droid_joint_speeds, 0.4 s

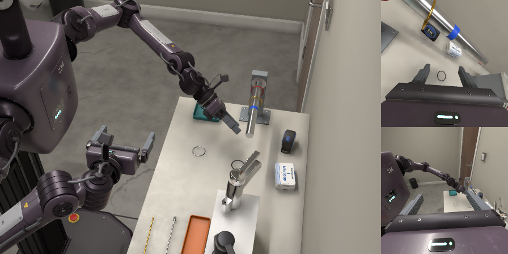R joints 9 72 17 127 -51 52 -107, 375 -142 439, 1 98 -21, 100 -1 2, 110. L joints 36 68 -59 107 -17 -23 -59, 597 246 115, 76 -26 -59, 15 -82 55, 72. Torso joints 746. Camera 703 -902 1303, -15 68 -72, 98 21 -1

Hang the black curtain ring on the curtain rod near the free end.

[0.00, 0.00, 0.00, 0.00, 0.00, 0.00, 0.00, 0.00, 0.06, -0.26, -0.25, 0.01, 0.23, -0.51, -0.82, 0.35, -0.001]
